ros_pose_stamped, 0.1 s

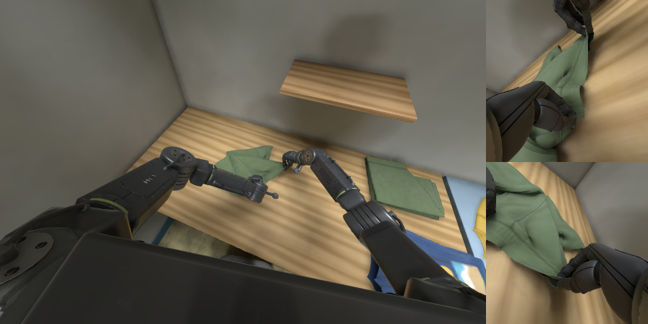R 607 -122 58, -1 0 -100, 73 69 0, 0, tips 12 32 106, 19 42 106, 4 46 105, -11 39 102, -24 40 92. L 479 4 20, 0 0 -100, -100 -8 0, 0, tips 10 -32 105, 18 -42 105, 3 -45 105, -10 -39 102, -23 -40 92. Base. Head 10 55. Camera 126 12 743, 56 10 -82, 18 -98 0
right_pose: {position: {x: 0.6069, y: -0.1219, z: 0.0585}, orientation: {x: -0.396, y: -0.918, z: 0.001, w: 0.003}}
right_gripper: {position: 0.0000}
right_thumb: {thumb_x: 0.0124, thumb_y: 0.0320, thumb_z: 0.1057}
right_index: {index_x: 0.0192, index_y: 0.0420, index_z: 0.1055}
right_middle: {middle_x: 0.0044, middle_y: 0.0460, middle_z: 0.1052}
right_ring: {ring_x: -0.0107, ring_y: 0.0385, ring_z: 0.1020}
right_little: {little_x: -0.0235, little_y: 0.0399, little_z: 0.0919}
left_pose: {position: {x: 0.4792, y: 0.0040, z: 0.0199}, orientation: {x: -0.735, y: 0.678, z: 0.001, w: 0.002}}
left_gripper: {position: 0.0000}
left_thumb: {thumb_x: 0.0105, thumb_y: -0.0317, thumb_z: 0.1054}
left_index: {index_x: 0.0180, index_y: -0.0420, index_z: 0.1054}
left_middle: {middle_x: 0.0026, middle_y: -0.0448, middle_z: 0.1053}
left_ring: {ring_x: -0.0103, ring_y: -0.0392, ring_z: 0.1022}
left_little: {little_x: -0.0234, little_y: -0.0400, little_z: 0.0918}
base: {forward: 0.0000, left: 0.0000, turn_left: 0.000}
head: {pan: 0.176, tilt: 0.962}

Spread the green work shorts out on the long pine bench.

right_pose: {position: {x: 0.5902, y: -0.1286, z: 0.0773}, orientation: {x: -0.416, y: -0.909, z: 0.001, w: 0.003}}
right_thumb: {thumb_x: 0.0162, thumb_y: 0.0636, thumb_z: 0.0901}
right_index: {index_x: 0.0150, index_y: 0.0245, index_z: 0.0966}
right_middle: {middle_x: 0.0043, middle_y: 0.0377, middle_z: 0.1011}
right_ring: {ring_x: -0.0106, ring_y: 0.0387, ring_z: 0.1018}
right_little: {little_x: -0.0235, little_y: 0.0398, little_z: 0.0919}
left_pose: {position: {x: 0.4750, y: 0.0107, z: 0.0431}, orientation: {x: -0.705, y: 0.709, z: 0.001, w: 0.002}}
left_thumb: {thumb_x: 0.0158, thumb_y: -0.0632, thumb_z: 0.0904}
left_index: {index_x: 0.0159, index_y: -0.0264, index_z: 0.0986}
left_middle: {middle_x: 0.0041, middle_y: -0.0361, middle_z: 0.1019}
left_ring: {ring_x: -0.0100, ring_y: -0.0382, ring_z: 0.1017}
left_little: {little_x: -0.0233, little_y: -0.0408, little_z: 0.0918}
base: {forward: -0.0001, left: -0.0001, turn_left: 0.000}
head: {pan: 0.176, tilt: 0.960}
